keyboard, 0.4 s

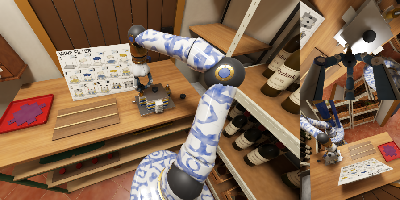R -45 429 483, 1 100 -1, 55 -1 -83, 28, tips 0 -23 146, 19 11 146, -19 11 145. Base. Camera 592, 0 74 67, 100 0 0

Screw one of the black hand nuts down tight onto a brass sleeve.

> f4 x15 index 1 -1 0
